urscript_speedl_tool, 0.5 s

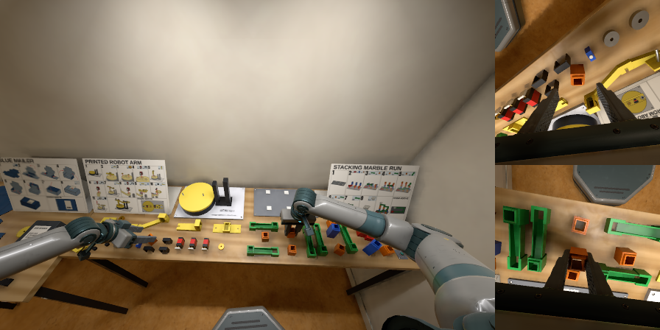R 199 746 336, 0 100 1, -100 0 3, 31. L -452 732 321, 20 91 37, -87 0 49, 77. Base. Camera 813, 0 69 73, 100 0 0

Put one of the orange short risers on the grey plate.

speedl(in_tool([-0.220, -0.038, -0.006, 0.00, 0.00, 0.02]), a=5) # right
rq_move(254) # right
speedl(in_tool([0.000, 0.000, 0.000, 0.00, 0.00, 0.00]), a=5) # left
rq_move(101) # left
set_base([0.000, 0.000, 0.000])
